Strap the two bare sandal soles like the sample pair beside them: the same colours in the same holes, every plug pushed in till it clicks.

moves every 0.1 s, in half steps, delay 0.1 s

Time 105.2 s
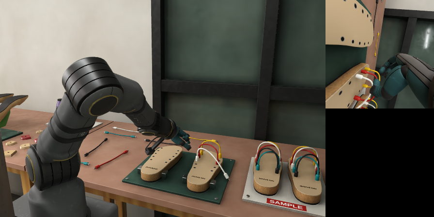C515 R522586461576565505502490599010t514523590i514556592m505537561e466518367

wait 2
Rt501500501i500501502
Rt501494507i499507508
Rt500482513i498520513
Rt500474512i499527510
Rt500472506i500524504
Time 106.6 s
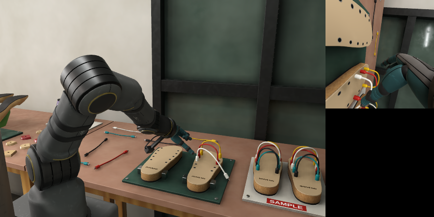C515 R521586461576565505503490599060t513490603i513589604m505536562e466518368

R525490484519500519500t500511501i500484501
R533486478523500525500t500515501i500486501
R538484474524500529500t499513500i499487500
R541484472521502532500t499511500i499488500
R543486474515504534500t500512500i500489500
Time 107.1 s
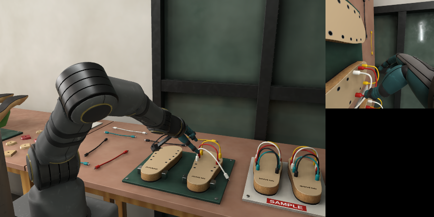C515 R527584457564576515506476597034t513506605i513568605m505536562e464520362

R541486475508506534500t500511500i500488500
R539488479502508533500t500510500i500495500
R539490479497512532500t500509500i500494500
R536496481494516529500t501503499i501494499
R534500482492520526500t502517495i504478493m500500498
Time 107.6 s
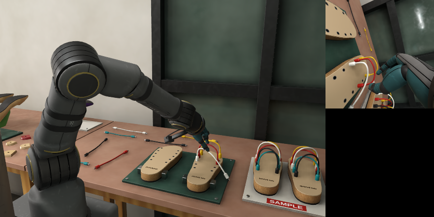C515 R535582452545588515516475595015t512519605i513557606m505536562e458511375

R531508482489522523500t500504500i500499500m499500500
R531514485489524518500t501512497i501491497m500500499
R528518484487526517500t502523490i502482490m500500498
R525518487488526514500t499496501i498507501m500500501
R523518488488528511500t499491503
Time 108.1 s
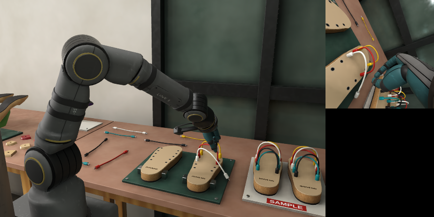C515 R542584448530595501537488592000t513534601i515541602m505537560e459508390

R522518489488528507500
R522516489489528506500i499506502
R520514490490528503500
R518514491491528502500
R517516493490528500500
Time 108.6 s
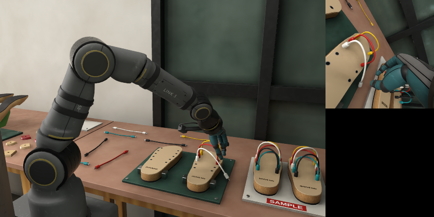C515 R546588445524596488554497584007t513525604i513554605m505537563e460508396

R512526493493522500500
R509534496494516499500
R505536496
R502532499
R500520500
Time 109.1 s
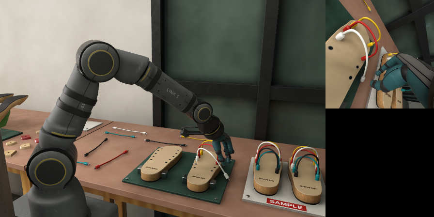C515 R548594443522596480566501575008t513525604i513554606m505537563e461510403

R500510500
hold
hold
hold
R500510503
R498518504
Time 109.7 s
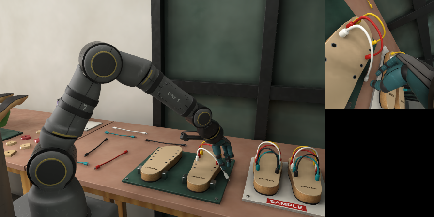C515 R548596443522595480566501575008t513525604i513554606m505537563e462510403

R496526505
R495524506t500503500i500497500
R494520509t500505500i500494500
R493516508t500505500
Rt500505500i501494500
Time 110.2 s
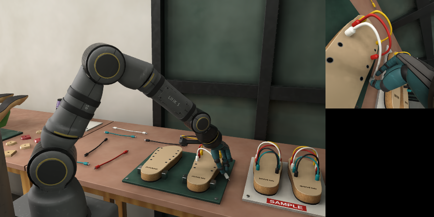C515 R548601444522595480566501575005t513527605i513552606m505537563e463511404

R497504502t500505500i501494500
Rt500505500i501494499
Rt500505500i501493499
Rt500506500i501493498
Rt500507499
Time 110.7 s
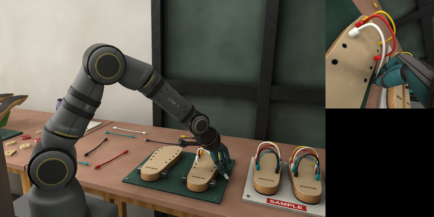C515 R547602445522595480566501575000t513533605i514546606m505537563e464511405

Rt500503499i501494498
R501498502t501510496i502488496m500500499
R501484502502500503500m500500498
R501464504505498506500t500510497m500500497
R501440504507496510500
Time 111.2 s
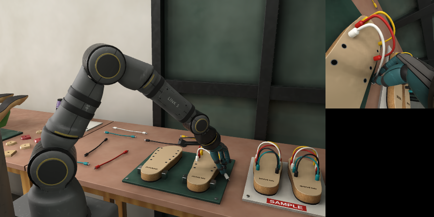C515 R547601445521596481566501575000t513534605i514546606m505537561e463511404

R503424508509492513500m500500497
R509422516511490519500
R517430527516486525500m500500498
R528454544521484535500t500510497i501487496m500500498
R534476557525480541500t500512496i502486495
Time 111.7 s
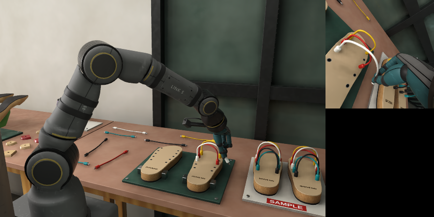C515 R548587448511599488562503579000t513534605i514547606m505537558e463510400

R529498556528478544500m500500498
R516512548532476546500t501514495i503485495m500500498
R498522531532474546500t501515495i503484494
R489528518532476546500t500515494i502483493m500501498
R484530509526480538500t499514495i499485494
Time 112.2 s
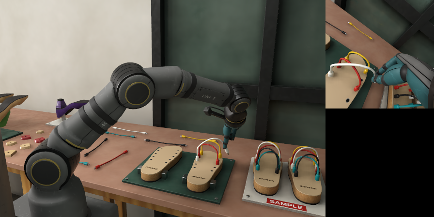C515 R551586459478597507546504589000t515535605i518545606m505537555e482525399

R488526507519486529500i497486494m500501498
R492516503510492517500t502513495
hold
hold
hold
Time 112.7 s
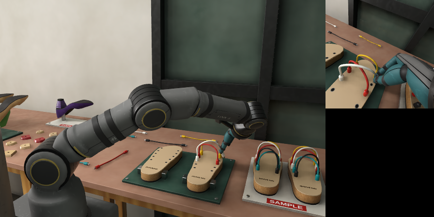C515 R548590461457589516536501593000t510536605i514545606m505538553e490536398

hold
R498500501498500504500
R497500500494500512500
R494502499489500523500
R492502499486500528500
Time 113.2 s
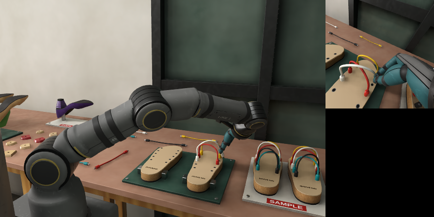C515 R548590460454587514536504593000t511536605i514545606m505538553e491539400

R492502499486500528500
R494502499488500521500
R497502500492500513500
hold
hold
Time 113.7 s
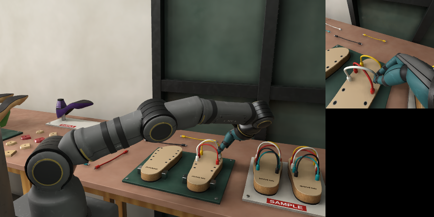C515 R546591460440580507535518592000t511536605i514545606m505538553e494547405

hold
R502504496
R505508494
R505512494
R504512499
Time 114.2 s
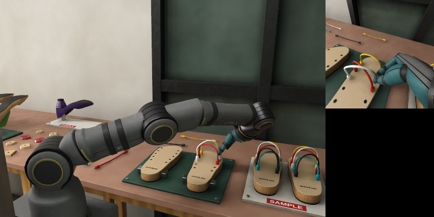C515 R547592459440580507534518592000t511536605i514545606m505538553e494548405

R502514503
R500514507t503514495i502485494
R500512510t504517494i503482493
R500506510t502513495i500486494
R499504508
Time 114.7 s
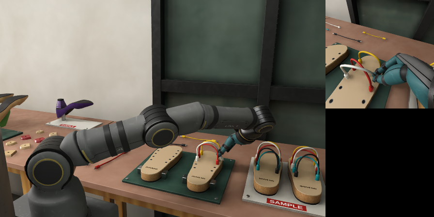C515 R547594460440580507534518592000t512536605i518544606m505538553e495551406

Rt502513495i499485494
R500500503t501515495
Rt502516495i498486494
Rt505517494i501484493
Rt506519494i503484493
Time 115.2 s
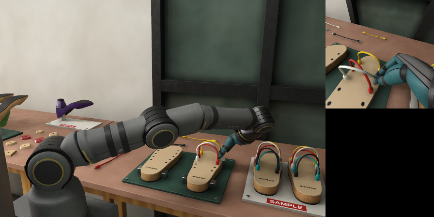C515 R547595461440580507534518592000t508534605i514543605m505538553e495551407

hold
Rt505520493i502483492
hold
Rt507520493i504481492
R500502503
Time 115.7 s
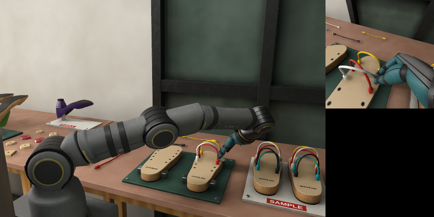C515 R547595461440580507534518592000t508535605i514544606m505538553e495551407

R501506504t507521492i504480491
R501512504
R501512504t507522491i504479490
R500510503t507523491
Ri504478490
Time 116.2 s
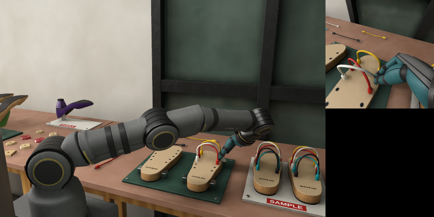C515 R547597461440580507534518592000t508535605i514543606m505538553e495553407

hold
Rt507524490i504477489
Rt507527488i504475487
Rt508528487i505474486
R498492501
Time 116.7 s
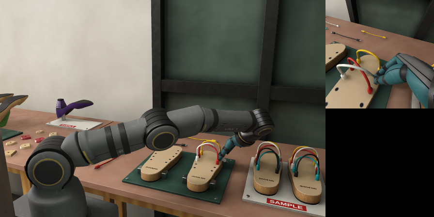C515 R547597461440580507534518592000t508535605i515543606m505538553e495553407

R497484500
R497484500
hold
hold
hold
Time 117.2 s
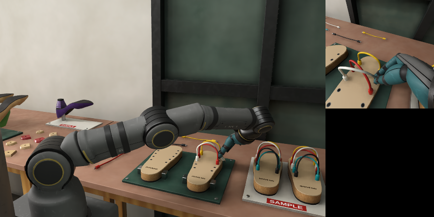C515 R547595461440580507534518592000t508535605i514543606m505538553e495551407

R500492500
R500484500499500498500
R499478496497502492500
R497478492493506483500
R495484484490510473500
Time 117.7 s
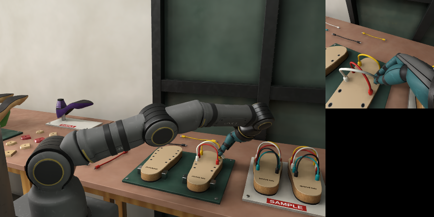C515 R547592461443582506536518591000t508535605i514543605m505538553e493546406

R493490478487512465500
R493496473483512460500
R493498473482512459500
R492500476482512459500
R492500476483514460500
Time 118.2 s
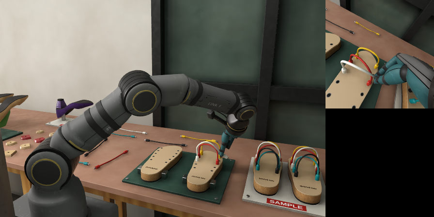C515 R547591456466594501548516586000t508535605i514543605m505538553e484528401

R492502476483514460500
R492502476483514460500
R492502476483512460500
R492500476483512460500
R494500475482512459500
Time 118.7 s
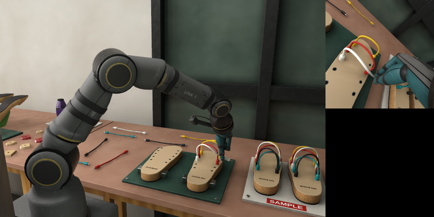C515 R546592450496600491561509579000t508535605i514543605m505538553e470515400

R493502478482512461500
R494510482485510466500
R496518488489508476500
R498524491t507518493i503483492m500499502
R499526496498502494500t505500498i500500498m500498506
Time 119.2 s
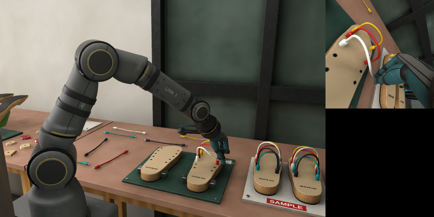C515 R546594445520596480568501573000t508535605i514543605m505538553e460509403

R499520498t505488500i499513500m500500507
R500512500t505486499i498516500m500501506
Rt504486500i498517501m500500504
Rt501493500i499507500m500499503
Rt500498500i500501500m500500501
